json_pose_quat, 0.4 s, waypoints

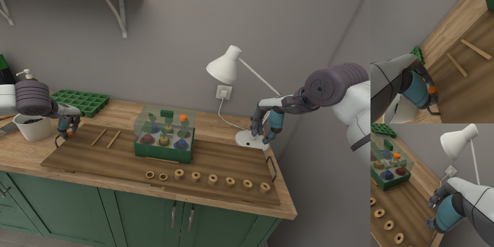R 672 -412 1144, -1 0 -100, 94 34 -1, 25, tips 21 35 153, 34 81 155, 9 81 155. L 702 329 996, 0 26 -97, -100 0 0, 10, tips 22 -37 153, 23 -79 154, 9 -55 86. Base. Camera 171 -193 1488, 82 6 -56, 13 -99 8
{"right": {"position": [0.672, -0.412, 1.144], "rotation": [0.002, -0.573, -0.819, 0.002], "gripper": 0.025, "thumb": [0.021, 0.035, 0.153], "index": [0.034, 0.081, 0.155], "middle": [0.009, 0.081, 0.155]}, "left": {"position": [0.702, 0.329, 0.996], "rotation": [0.091, -0.700, 0.702, 0.092], "gripper": 0.010, "thumb": [0.022, -0.037, 0.153], "index": [0.023, -0.079, 0.154], "middle": [0.009, -0.055, 0.086]}, "base": [0.000, 0.000, 0.000]}

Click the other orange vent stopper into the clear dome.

{"right": {"rotation": [0.002, -0.574, -0.819, 0.003], "thumb": [0.021, 0.034, 0.153]}, "left": {"position": [0.714, 0.249, 1.052], "rotation": [0.090, -0.697, 0.705, 0.091], "gripper": 0.000, "thumb": [0.022, -0.043, 0.152], "index": [0.024, -0.074, 0.153], "middle": [0.009, -0.055, 0.081]}}
